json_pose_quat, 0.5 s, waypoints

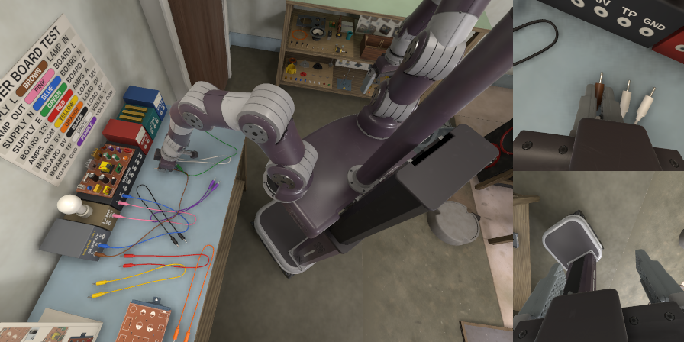R 189 -353 225, 0 0 -100, -35 -94 0, 94. L 445 473 21, 27 42 -87, 84 -55 0, 11. Base. Camera -104 428 872, 35 -27 -90, -56 -82 4
{"right": {"position": [0.189, -0.353, 0.225], "rotation": [0.002, 0.984, -0.177, -0.001], "gripper": 0.094}, "left": {"position": [0.445, 0.473, 0.021], "rotation": [0.123, -0.850, -0.461, -0.225], "gripper": 0.011}, "base": [0.000, 0.000, 0.000]}

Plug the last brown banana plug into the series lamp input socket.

{"right": {"position": [0.189, -0.354, 0.225]}, "left": {"position": [0.407, 0.464, 0.122], "rotation": [0.115, -0.858, -0.445, -0.227], "gripper": 0.000}}
